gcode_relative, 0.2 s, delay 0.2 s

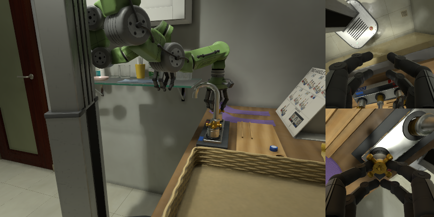R 476 94 97, 0 0 -100, -90 -43 0, 22, tips 19 -18 147, 18 19 147, -18 8 143, -18 -8 143. L 244 171 191, 0 0 -100, 70 71 0, 24, tips 18 20 147, 18 -20 147, -18 -20 147, -18 20 147. Base. Camera 155 -793 345, 8 96 -26, 100 -9 -1

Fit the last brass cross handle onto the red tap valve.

T1 G91 G1 X0.0 Y0.0 Z0.0 A0.0 B0.0 C0.0 S39.1
T1 M100 (thumb) 0.0 -2.8 -0.1
T1 M100 (index) 0.0 3.2 -0.1
T1 M100 (middle) 0.0 8.6 1.9
T1 M100 (ring) 0.0 -7.5 2.0
T2 G91 G1 X0.0 Y0.0 Z0.0 A0.0 B0.0 C0.0 S24.0
